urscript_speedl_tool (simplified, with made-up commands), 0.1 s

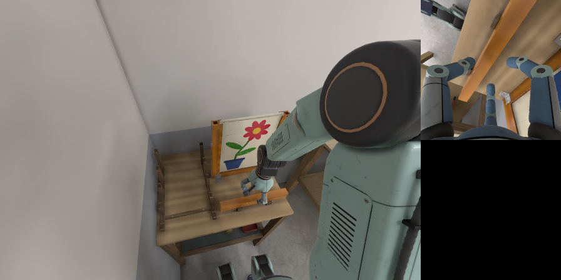R 194 642 309, 0 100 0, -21 0 98, 61, tips 0 -39 147, 34 19 147, -33 19 147. Base. Head -12 46. Camera 739, 0 72 70, 100 0 0

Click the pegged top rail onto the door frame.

speedl(in_tool([0.001, -0.006, 0.056, 0.00, 0.00, 0.00]), a=5)
rq_move(145)
set_thumb([0.000, 0.000, 0.000])
set_index([0.000, 0.000, 0.000])
set_middle([0.000, 0.000, 0.000])
set_base([0.000, 0.000, 0.00])
set_head([0.00, 0.00])
